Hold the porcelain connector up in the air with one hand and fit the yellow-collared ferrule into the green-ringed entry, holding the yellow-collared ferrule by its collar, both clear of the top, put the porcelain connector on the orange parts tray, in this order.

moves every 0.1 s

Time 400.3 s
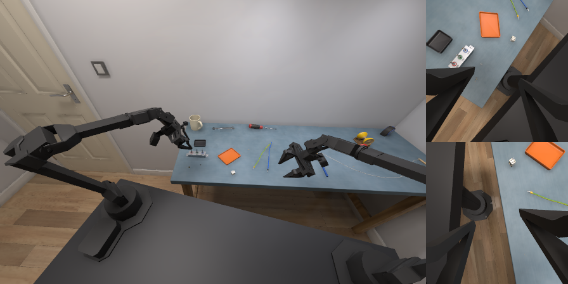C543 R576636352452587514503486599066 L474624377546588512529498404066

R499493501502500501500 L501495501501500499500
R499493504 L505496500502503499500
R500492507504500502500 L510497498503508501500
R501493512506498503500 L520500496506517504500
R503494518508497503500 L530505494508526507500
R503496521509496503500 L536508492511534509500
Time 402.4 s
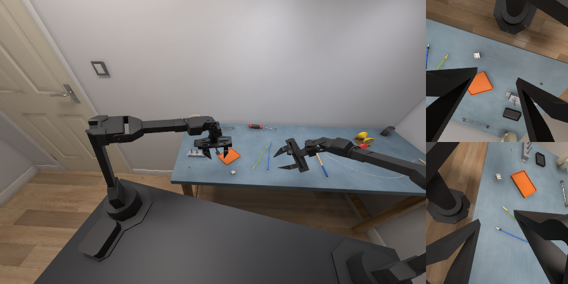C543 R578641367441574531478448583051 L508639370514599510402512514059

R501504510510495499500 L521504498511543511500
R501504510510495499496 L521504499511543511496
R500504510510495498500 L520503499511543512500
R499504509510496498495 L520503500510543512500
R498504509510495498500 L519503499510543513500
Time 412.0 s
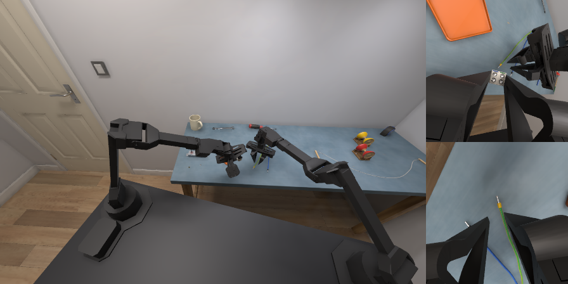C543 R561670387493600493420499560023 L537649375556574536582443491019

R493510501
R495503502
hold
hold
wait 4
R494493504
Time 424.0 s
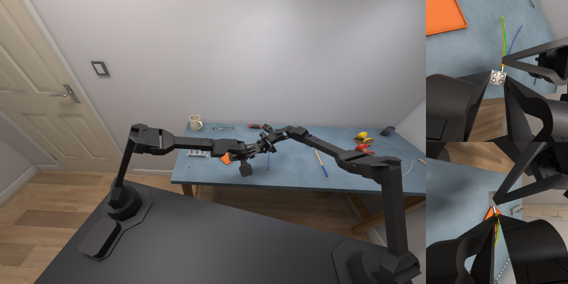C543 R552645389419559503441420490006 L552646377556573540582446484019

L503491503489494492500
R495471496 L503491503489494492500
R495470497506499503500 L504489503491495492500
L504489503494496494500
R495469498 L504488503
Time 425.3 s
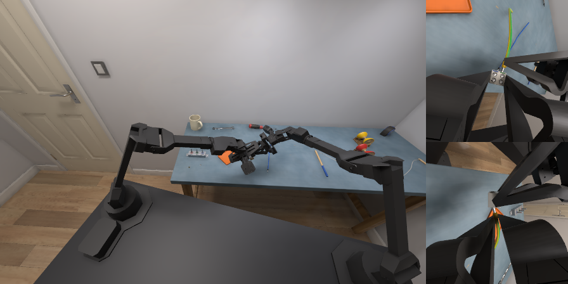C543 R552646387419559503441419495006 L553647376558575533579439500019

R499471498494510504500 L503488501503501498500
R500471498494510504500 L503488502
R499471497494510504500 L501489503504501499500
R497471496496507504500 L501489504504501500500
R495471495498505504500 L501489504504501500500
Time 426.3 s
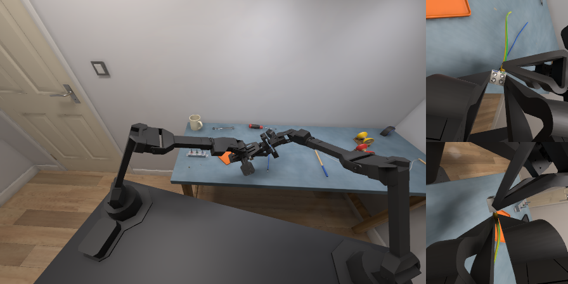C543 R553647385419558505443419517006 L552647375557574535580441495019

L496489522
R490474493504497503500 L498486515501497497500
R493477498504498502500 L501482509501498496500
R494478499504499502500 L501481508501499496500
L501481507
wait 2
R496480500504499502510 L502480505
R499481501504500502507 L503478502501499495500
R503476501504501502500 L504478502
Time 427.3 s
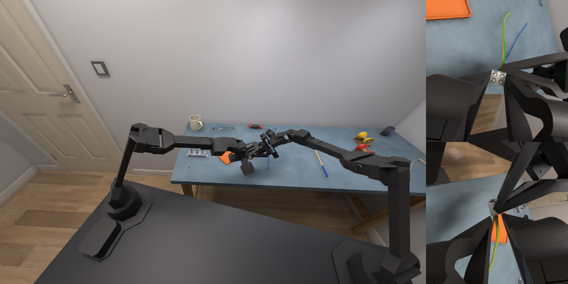C543 R552647385419558504443419517013 L552647376557574535580440496019

R509469500505502502500
R518464499505504502500
R528457498506505502503
R541452495506505502500
R551449493506503502512 L502478504
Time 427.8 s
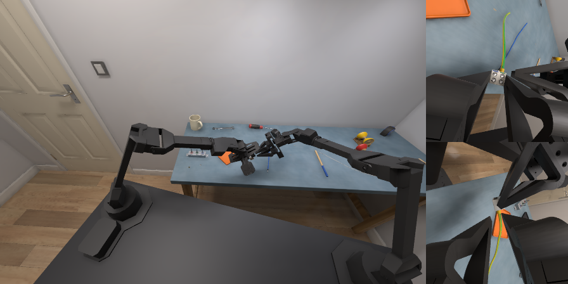C543 R559643384419558507444420520016 L553647376557574535580440496019

R558449492507499502500 L500472506502498497500
R562451492507495501513 L496468511502497498500
R565456492507493501500 L490476517502493504500
R566461492506494501513 L484486523502490511500
R563467492505497501500 L479491527503485518500
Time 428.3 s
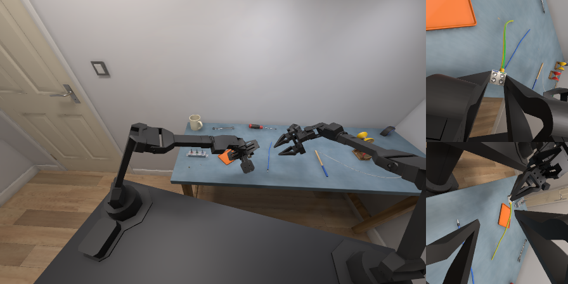C543 R582634380418557504444419516054 L549646379550578538584446500019

R557472493504499501512 L475499529504481525500
R545475495504501501500 L471508531504476530500
R532479496 L469515532505472532500
R519480498 L473527528504473530500
R509480498505501500500 L478537523503476525500
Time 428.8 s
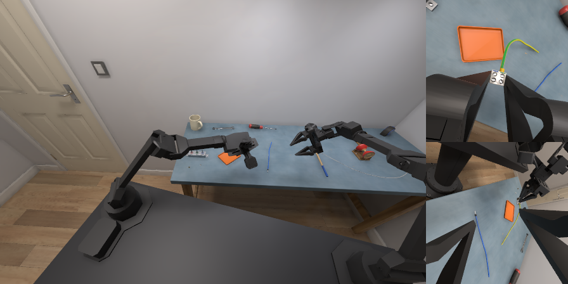C543 R599632379417556504445418517066 L538652390503586550595482526019

R504481498 L484539516502483518500
L490535512501490511500
L496523508501495505500
L499513505501498502500
L501503504
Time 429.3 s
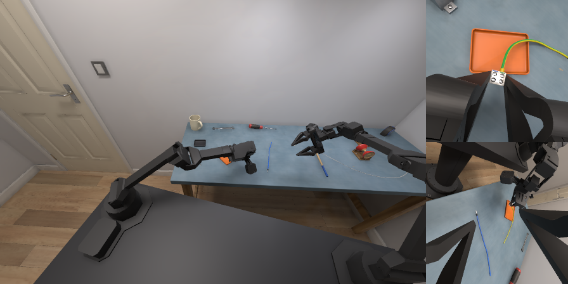C543 R600632379417556504445418517066 L534667394479585549592499539019

L502497503
hold
hold
hold
hold
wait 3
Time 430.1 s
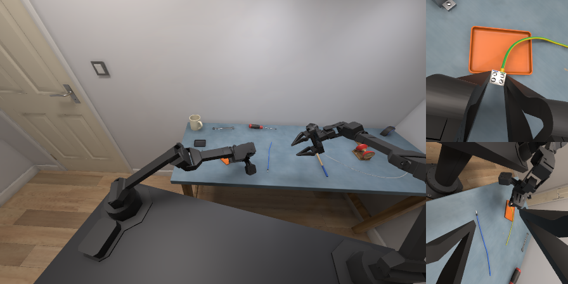C543 R600632379417556504445418517066 L534669394479584549592500539019

L502481506502502496500
L502472510503506494500
L497470516503512494500
L494464520503516492500
L491466521503519493500
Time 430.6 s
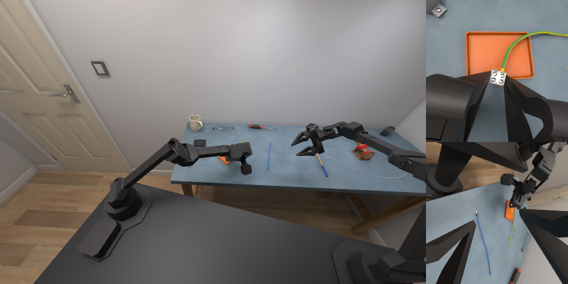C543 R600632379417556504445418517066 L531670397485585551596500528019

L489471520503521494500
L491475516503522495500
L494476513503522494500
L498478511503522494500
L501481508502521495500
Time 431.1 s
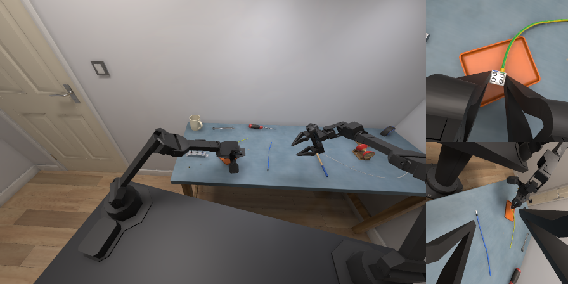C543 R600632379417556504445418517066 L527672401501585553600499498019

L501491506501515497500
L499500504500508499500
L499500503501503499500
L500498502501501499500
L500497502501501500500
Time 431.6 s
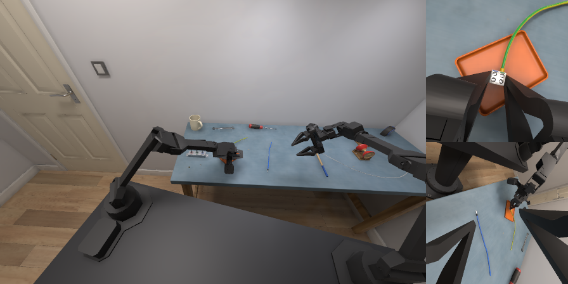C543 R600632379417556504445418517066 L526675402506585552599500488019

L500497501
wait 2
L503486502501499497500
L506477503502499495510
L507475503502499494509
L507473503
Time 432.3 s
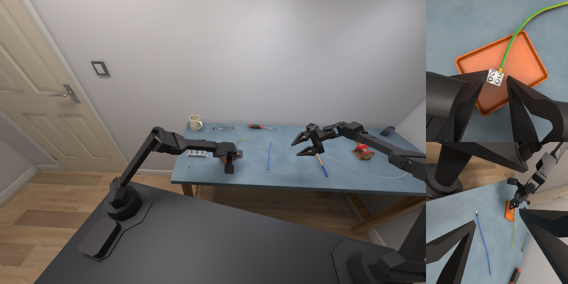C543 R600632379417556504445418517066 L526675402506585552599500489028

L507467502
L507458501502500494505
L506442497
L505427492503500494512
L504415487
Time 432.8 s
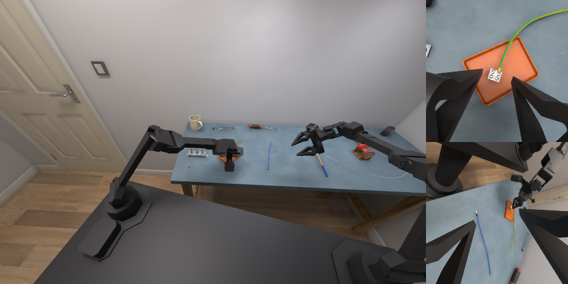C543 R600632379417556504445418517066 L526667400506585552599500489044

L503409483502500494511
L502410481
L503414482502500494511
L502426486
L502439490
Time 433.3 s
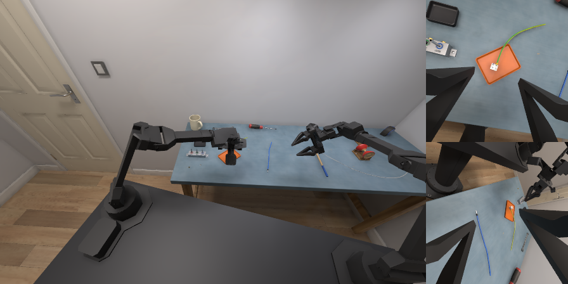C543 R600632379417556504445418517066 L525646394505585552599501489066

L502453494
hold
hold
hold
hold
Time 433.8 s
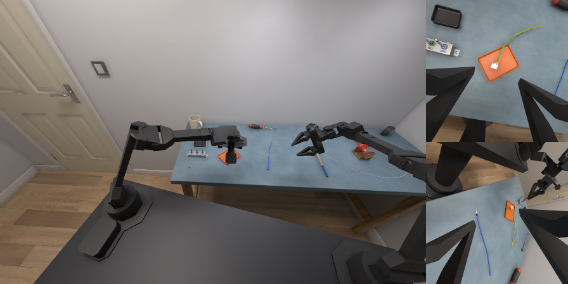C543 R600632379417556504445418517066 L525643393505585552599501490066

hold
hold
hold
hold
hold
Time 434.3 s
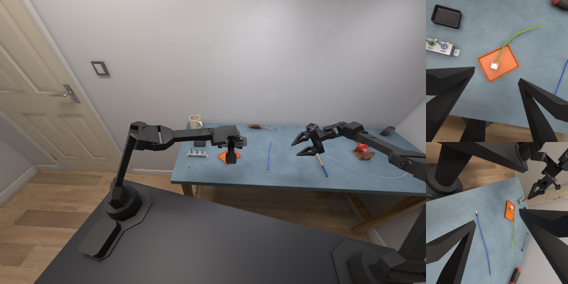C543 R600632379417556504445418517066 L525643393505585552599501490066

done
